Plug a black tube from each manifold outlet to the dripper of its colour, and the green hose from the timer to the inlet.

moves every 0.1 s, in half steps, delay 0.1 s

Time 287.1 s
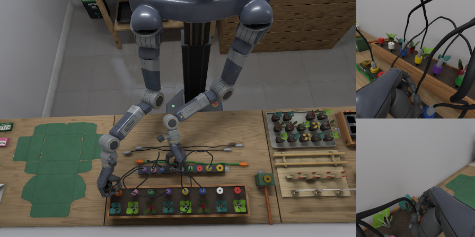C568 R422749263543570443422498438000t520535605i519555606m507545564r490542558l478541552e461734372 L481764291455568442421500561000t521464605i520445605m507456563r490458557l478458552e546735382

Rt499508497r500501498 Lr499499499
R504536500l500501499 Lt498489495
R504540500 L504536498
R506542498 L506538498
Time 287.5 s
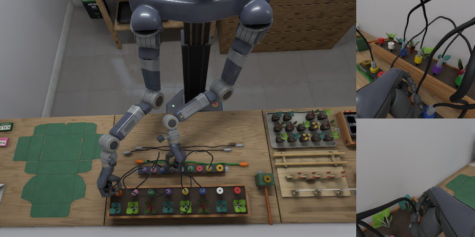C568 R422749263543570443422498438000t520535605i519555606m507545563r490543556l478542551e461735372 L481764291455568442421500561000t521464605i521445605m507455563r490457556l478458551e546735382

R506544498 L506540498
R506540498
hold
R506538502 L504534500
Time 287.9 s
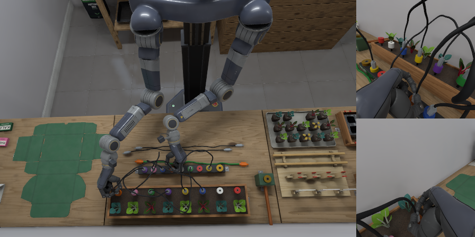C568 R422750263543570443422498438000t520535605i519555605m507545563r490543556l478542551e461735372 L482765291455568442421500561000t521464605i521445605m507455563r489457556l478458551e546735382

Lt498490496i500508498
hold
hold
R504518502t498507498 L502516500t497491496
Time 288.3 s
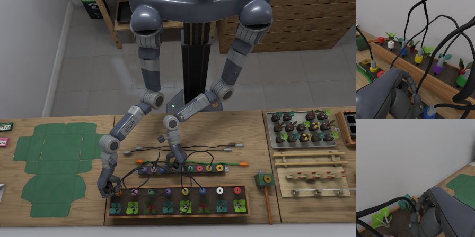C568 R422750263543570443422498438000t520535605i519555605m507545563r490543556l478542551e461735372 L482765291455568442421500561000t521464605i520445605m507455563r489457556l478458551e546735382

R504500502t497504499i500498500m500500502r500499502l500499501 L502500502t497495498i499504499m500501502r500501502l500501501
R504496502t497497500i499505501m500499507r500499504l501498505 L500498502t497502501i499495501m500501506r500501503l501501502
Rt497492501i498511502m499499509r500497507l501497506 L500498502t497508502i498489502m500503509r501502508l501502507
Rt498491502i498512501m499500505r500498508l501498506 Lt497510503i498488502m500501508r500501505
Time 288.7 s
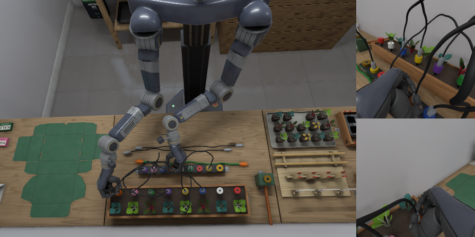C568 R422750262544571445422500438004t518533605i518560607m507544569r490541560l478540555e461735372 L482765291456570444421500561002t519466606i519441607m507457568r490459560l478460554e546735382

R502496504t499492503i499507501m500500502r500499505 L502498504t497510503m499500506
R502480502t500497500m500500502 L502482502t499504499i499497500r500500502l500501502
R500462504t500500499m500500503r500500501l500500502 L504462504t500500498r500500502l500500501
R492444514r500500501 L514444516r500500502l500500501
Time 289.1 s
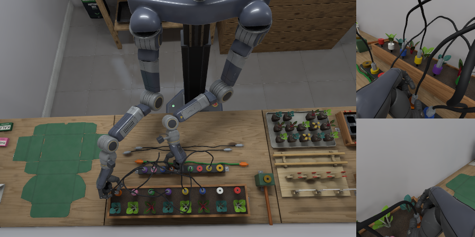C568 R422746263544571445422500438014t517526607i517567608m506544573r490540565l478539559e461734371 L482761291456570443421500561014t517474607i517433608m506457574r490460564l478461559e546735382

R482436530 L526438534r500500502
R473448560 L543452559
R471468586502498502500 L557470579502502498500
R489486600504494504500 L561486589504506496500
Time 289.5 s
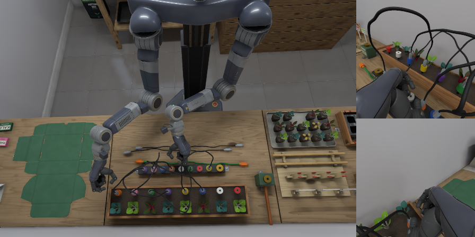C568 R416736274544571445422500437014t517527606i517567608m506544574r490540566l478539560e459735373 L490750303456570444421500562014t517473606i517433608m506457574r490460566l478461559e553741389

R511498602506490508500 L561494589506508494500
R525510590510486516500 L567502577510510486500
R529516576514484524500 L571506559514514476500
R527518560516482528500 L568506539516518472500
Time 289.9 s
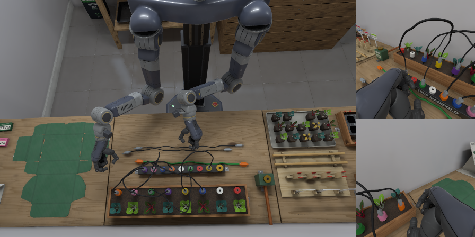C568 R419737294539580454428495431014t517527606i517567608m506544574r490540566l478539560e461742385 L505750319460579453427503568014t517473606i517433608m506457574r490460566l478461559e564746402

R523518546518482528500 L562504523516516470500
R522516536516482530500 L556504513516516470500
R522516532516482530500 L552504507516516470500
R520516530516484530500 L552504503516514470500
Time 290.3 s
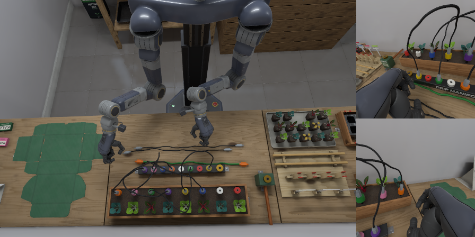C568 R423741304525592469440489421014t517527606i517567608m506544574r490540566l478539560e462744392 L518752323474591468437509577014t517473606i517433608m506457574r490460566l478461559e567747405

R520516526516484528500 L550504501516514468500
R520514524514484528500 L548504501516516468500
R520516522514484530500 L548504499516516470500
R518516520514486530500 L550504499516516470500
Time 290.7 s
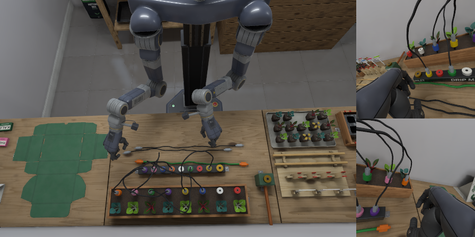C568 R427745309506598481453486413014t517527606i517567608m506544574r490540566l478539560e464746397 L529753323493598482449513585014t517473606i517433608m506457574r490460566l478461559e567747404

R518516520514486530500 L550506501516514470500
R520516520516484530500 L548506501516514470500
R518516518516484530500 L548506501516516468500
R516518516514484530500 L550506501516516468500
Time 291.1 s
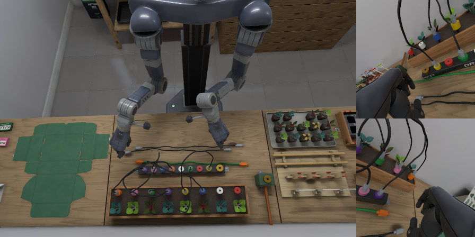C568 R429749313487599491464487408014t517527606i517567608m506544574r490540566l478539560e465746401 L539754323512599492460512591014t517473606i517433608m506457574r490460566l478461559e567746403

R516518516514486530500 L550506501514516470500
R518518516514486530500 L548506501514516470500
R518518516514484530500 L548508501514516470500
R516518516514484530500 L550510501514514468500
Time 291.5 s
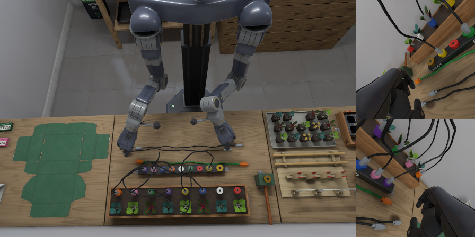C568 R432753317465594498478490403014t517527606i517567608m506544574r490540566l478539560e465747407 L551756323535594501474509596014t517473606i517433608m506457574r490460566l478461559e568747403

R516518514514486530500 L550510501516516468500
R516520514514486530500 L548510501514516470500
R516520514514484530500 L550510503514516470500
R516518512514486528500 L548510503512516470500
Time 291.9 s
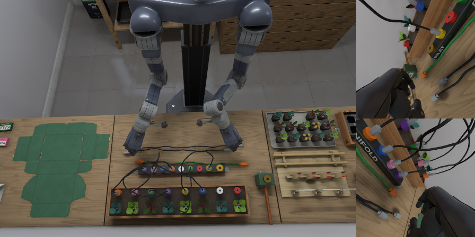C568 R434757320445583502491497400014t517527606i517567608m506544574r490540566l478539560e466748413 L562758323556583506487502599014t517473606i517433608m506457574r490460566l478461559e570747405

R514516512512488526500 L544510503510514474500
R512516510512488524500 L536508502508512478500
R510514510510488520500 L526506502506508484500
R506508506506494512500 L514504502504504492500
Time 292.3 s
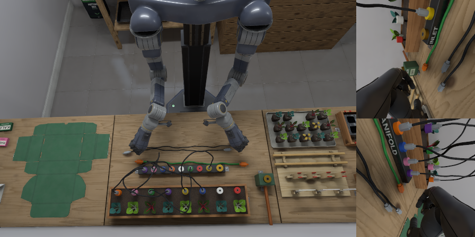C568 R437760322428569503502506400014t517527606i517567608m506544574r490540566l478539560e465747419 L573759323572569506497495600014t517473606i517433608m506457574r490460566l478461559e571747410

R502502504502498504500
R500500502
hold
hold
hold
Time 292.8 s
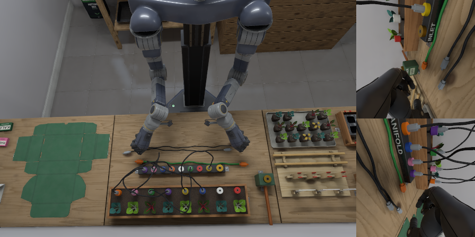C568 R437761322427568503503507400014t517527606i517567608m506544574r490540566l478539560e465747419 L573760323573569506498494600014t517473606i517433608m506457574r490460566l478461559e571747411

R498500502
hold
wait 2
R498518504 L498520502
R498540504 L496542500500502500500
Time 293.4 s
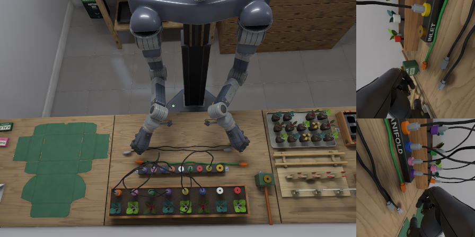C568 R437761322427568503503507400014t517527606i517567608m506544574r490540566l478539560e465747420 L573760323573569506498494600014t517473606i517433608m506457574r490460566l478461559e571747411

R496558506 L494558500
R496566506 L494564500498502500500
R498560504 L496560502
R500544504500500500500 L498548502
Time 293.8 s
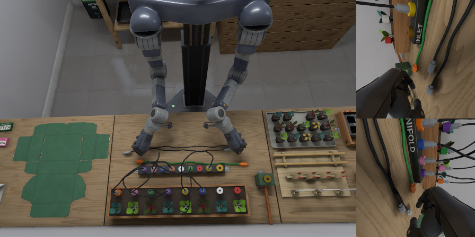C568 R436774323427568503502507400014t517527606i517567608m506544574r490540566l478539560e465747424 L572773323573568505499494600014t517473606i517433608m506457574r490460566l478461559e572748414

R500526510500506500500 L500532502
R502510518500510500500 L502520502
R502500522500512500500 L502514502
R504498522500512500500 L500510502
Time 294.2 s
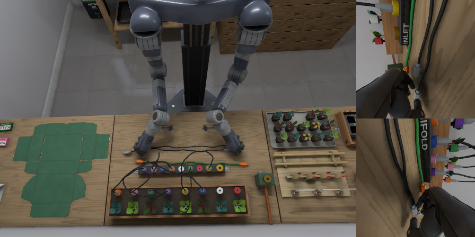C568 R436779325427568506498508400014t517527606i517567608m506544574r490540566l478539560e465747425 L572779323573568504499495600014t517473606i517433608m506457574r490460566l478461559e572748415

R504498522500512500500
R504500520500512500500
R504506512 Li500501500
R502512504500502500500
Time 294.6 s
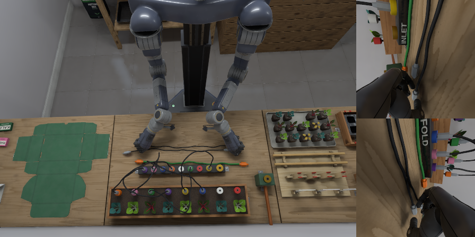C568 R436779330428568513489507401014t517527606i517567608m506544574r490540566l478539560e464747426 L572780323573569504499495600013t517473606i517433607m506457574r490460566l478461559e572748415

R500512502
R500510502
hold
hold
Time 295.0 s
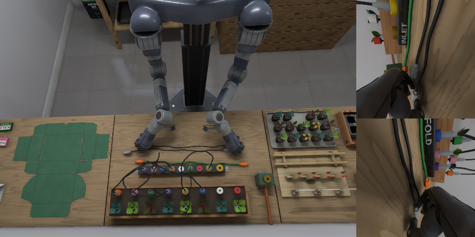C568 R436781330428568513488507401014t517527606i517567608m506544574r490540566l478539560e464747426 L572780322573569504499495600013t517473606i517433607m506457574r490460566l478461559e572748415

Rt500504500i500496500 Lt500496500i500504500
Rt500505500i501495500 Lt500495500i500505500
Ri501495500
Ri501495500 Li500505500
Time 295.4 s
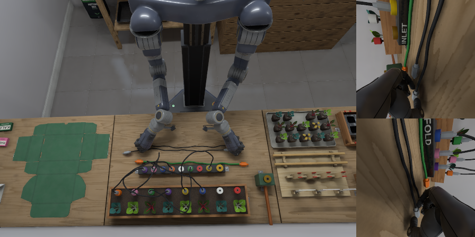C568 R437781330428568513488507401010t517530606i517565608m506544574r490540566l478539560e464747426 L572780322573569504499495600010t517471606i517435608m506457574r490460566l478461559e572748415

Ri501495500 Li500505500
Rt500501500i500495500 Lt500499500
Rt500502500i500496500 Lt500498500i500505500
Rt500503500i500499500 Lt500497500
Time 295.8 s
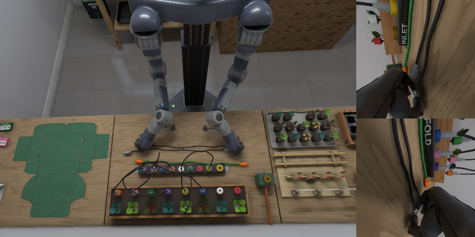C568 R437781330428568513488507401006t517532606i518561608m506544574r490540566l478539560e464747426 L572780322573569504499495600005t517468606i518438608m506457574r490460566l478461559e572748415

Rt501503498i501495498 Lt501500500i500501500
Rt502512493i503486492m500500498r500501498l501501498 L502504504t501492496i502509495m500499499r500500499l501500499
Rt503520487i505479486m500500497r500500497 Lt503483490i504517489m500500497r500500497l501500497
Rt503522486i504480486m500500497l501501497 Lt503478487i505521486
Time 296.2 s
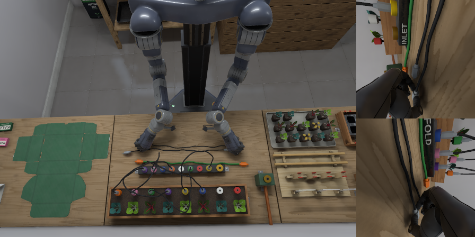C568 R436781330428568513488507401003t518534606i519559607m506544573r490541565l479539559e464747426 L572780322573569504499495600003t518467606i518440607m506457573r490460565l479461559e572748415

Rt502521487i503480488m500500497r500500497 Lt502480488i504519488m500500497r500500497
Rt502520488i504482489m500500497r500500497l501500498 Lt502479487m500500497r500500497l501499498
Rt501519489i503482490m500500497r500500497l500500498 Lt502481488i504518489m500500497l501499498
Rt501517489i503484490m500500497r500500497l500500498 Lt502482489i504517490m500500497r500500497l500500498
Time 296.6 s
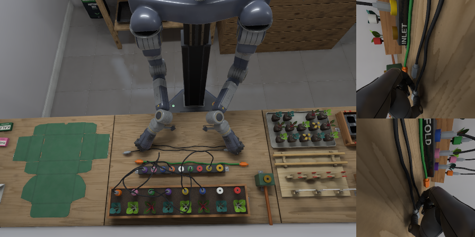C568 R437781330428568513488507401002t518534607i518559607m506544569r490540561l479540556e464747426 L572780322573569504499495600002t518466606i519441607m506457569r490460562l479460555e572748415

Rt501515491i503485492m500500497l500500498 Lt501483490i503516491m500500497r500500497l500500498
Rt501513492i502487493m500500497r500501497l500501498 Lt501484490m500500497l500500498
Rt501512493i502488494m500500497l500501498 Lt501485491i503515492m500500497r500499497l500499498
Rt501511493i502489494r500501498l500501498 Lt501486491i503514492l500499498
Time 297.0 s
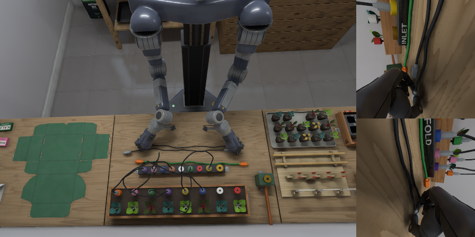C568 R437781330428568513488507401002t518534607i518559608m506544565r490541558l478541553e464747426 L572780322573569504499495600002t518466606i519441607m506457566r490460559l479460553e572748415

R500502502m500501498r500501498l500501498 L500502504t501487492i502513493m500499498
R500490502500500496500t501510494i502490495 L500490504502500504500r500499499l500499499
R502476502500500490500r500501499 L498476504502500510500m500499499
R504466502498502484500t501509495i502492496r499502499 L496466502500498516500t500489494i502511495r499498499
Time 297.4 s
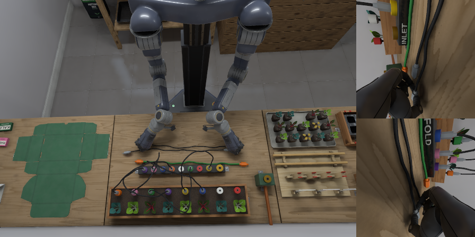C568 R437781330429569513488507401003t518534606i518558608m506545563r490542556l478542551e464747426 L571780323572570504499495600002t518466606i518441608m506456563r490459557l478459551e572748415

R504464502496502478500t500505497i501495498 L496464502500498522500t500494496i501507497m500499499
R504466500496502474500t500504497i500496498 L496466500500498526500t500496497i501505497
R506468500496502470500i500496498 L494468500500498530500i501505497
R508470500496502470500t500504498 L492470500500498530500i501504498
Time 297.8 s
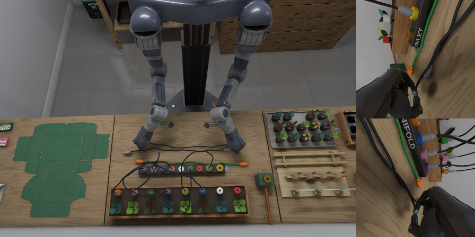C568 R438774330441579513488507401003t518534606i518559608m506545563r490543555l478542551e465747425 L570773323560580505499495600003t517466606i518441608m506455562r490457556l478458551e572748415

R506472500496502472500 L494472502500498528500
R506478500496502476500 L496478502500498526500
R504484502498502480500 L498484502500498520500
R502490502 L498490502500498510500
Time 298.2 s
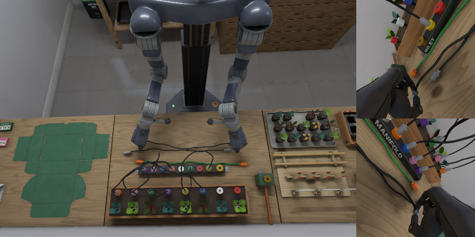C568 R440769329460591511489507401003t518534606i518559608m506545563r490543555l478542551e466747421 L568767323540592506499494600003t518466606i519441608m506455562r490457556l478458551e571748414

hold
hold
hold
hold
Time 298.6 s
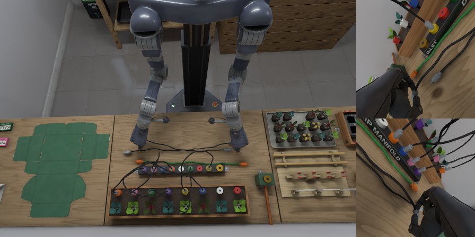C568 R441768329463592511488508401003t518534606i518559608m506545563r490543555l478542551e466747421 L568767323537593506498494600003t518466606i519441608m506455562r490457556l478458551e571748414

hold
R502498502498500498500 L500498502498500502500
R510496498498498490500 L496492500496498510500
R520492496496498480500 L492484498496494518500
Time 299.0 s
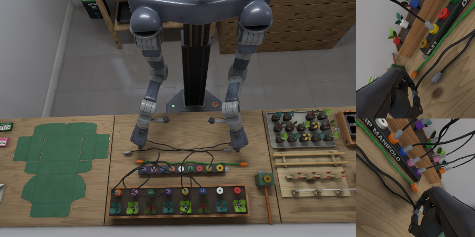C568 R441768329464593511489507401003t518534606i518559608m506545563r490543555l478542551e466747421 L567766323536593505498495600003t518466606i519441608m506455562r490457556l478458551e571748414

R530488492494496472500 L488476496494492526500
R538488490492496466500 L486474494494490532500
R540488488492498464500 L484472494492490534500
R538486488492498464500 L484472494492488536500
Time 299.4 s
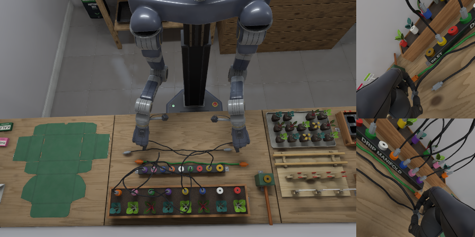C568 R449766327486599506493505400003t518534606i518559608m506545563r490543555l478542551e466747419 L564762321516599502493499600003t518466606i519441608m506455562r490457556l478458551e571748413

R538486488492500464500 L484472496492486536500
R538486488492502464500 L484472496490486534500
R538488488492504464500 L484472494490486532500
R538488488490506466500 L484474494490484532500
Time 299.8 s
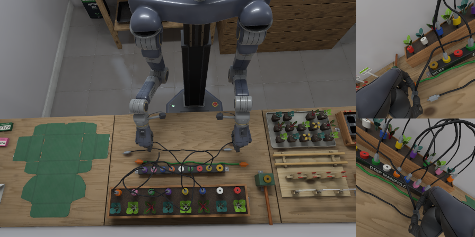C568 R458763324513599500493501400003t518534606i518559608m506545563r490543555l478542551e466748417 L559756319490599495483503598003t518466606i519441608m506455562r490457556l478458551e571748413

R538490488490510468500 L484474494490482532500
R538490488492512468500 L484476496490480530500
R536490488494516468500 L484476494490478530500
R534490486494520470500 L484476492490478528500
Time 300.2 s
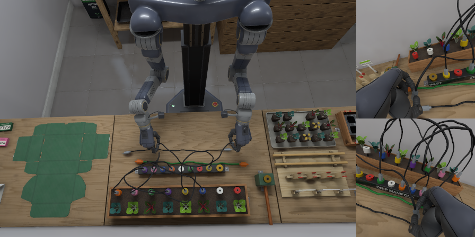C568 R469760320539592491483498402003t518534606i518559608m506545563r490543555l478542551e467747419 L554749317465592483466504594003t518466606i519441608m506455562r490457556l478458551e571748415

R534490484492524474500 L484476486490476526500
R534488484492526476500 L484478480490476524500
R532488482492530480500 L484480472490478520500
R532490480492532482500 L484480466490480518500
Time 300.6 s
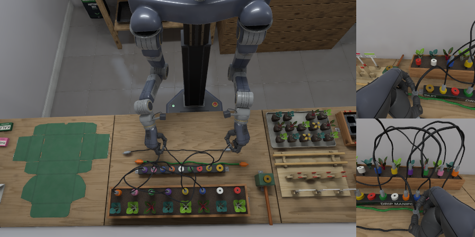C568 R475758316551583480466498406003t518534606i518559608m506545563r490543555l478542551e467747422 L551745313454584471451504587003t518466606i519441608m506455562r490457556l478458551e571748416

R530490478492534484500 L483482458492480514500
R528492478494536488500 L483482454494482512500
R524492478494536490500 L485484448494482510500
R524490478494536492500 L485484446494484508500
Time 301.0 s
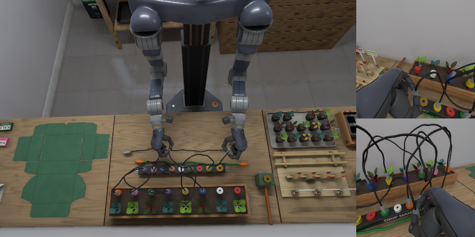C568 R482756310552577462443498418003t518534606i518559608m506545563r490543555l478542551e465747425 L547741302450577460439502579003t518466606i519441608m506455562r490457556l478458551e570747409

R524488476496538494500 L485486444494486506500
R520490476496538496500 L487486442496486504500
R518494474496538496500 L487488438496486502500e497484440
R520496474496538496500i501495498 L485492438496486502500
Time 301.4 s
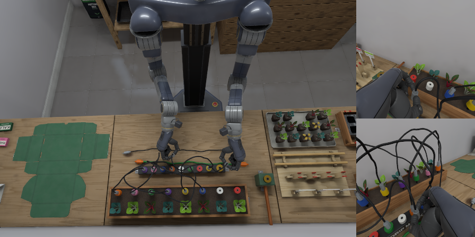C568 R487754303541573445420499440003t518534606i518559608m506545563r490543555l478542551e464747417 L543737287453573451430502571003t518466606i519441608m506455562r490457556l478458551e569744394

R522498472496540498500 L485498436496488504500
R522506470496538498500 L483502436496488504500
R524518468496536496500 L483512436496488502500t501494497i501506497
R524528468496532496500 L483524440496488502500t501493497i501507497
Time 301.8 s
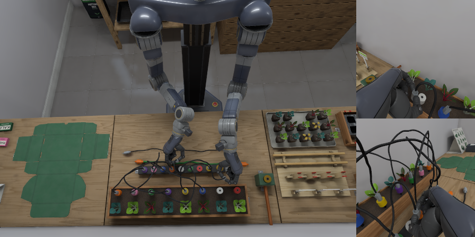C568 R491755297526571434408499462003t518534606i518559608m506545563r490543555l478542551e466747407 L540738274455571446424502565003t517466606i519441608m506455562r490457556l478458551e567741386

R518534474498520498500 L485532454t501492496i501508496
R512534482500510500500 L490534472498496500500t501490495i501509495
R506520492500504500500 L494520490t501492496i501508496
L498506500500500500500t501495498i501505498
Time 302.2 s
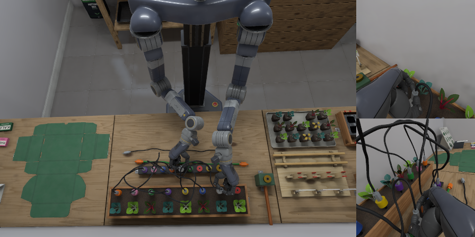C568 R494762291518570430403499475003t518534606i518559608m506545563r490543555l478542551e469746397 L537745264458570443421502561003t517466606i518441608m506455562r490457556l478458551e564738380

hold
hold
hold
hold
R500500500
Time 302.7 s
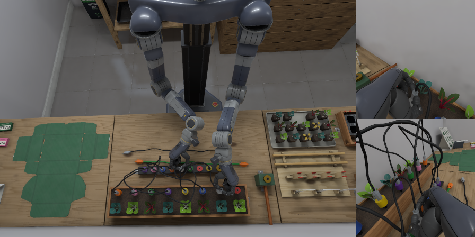C568 R494762291518570430403499475003t518534606i518559608m506545563r490543555l478542551e469745397 L537745264457570443421502561003t517466606i518441608m506455562r490457556l478458551e564738380

hold
R500500500
hold
hold
Lt501496498i501504498
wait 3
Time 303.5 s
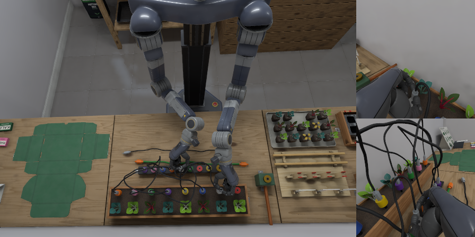C568 R494762291518570430403499475003t518534606i518559608m506545563r490543555l478542551e469745397 L537745264457570443421502561003t518466606i519441608m506455562r490457556l478458551e564738380

hold
R500506502502500506500 L500506502504500502500
R500512502506500510500 L502514500506500502500
R500512502504500508500 L502514500
R500512502t501505497i501494497 L500510500
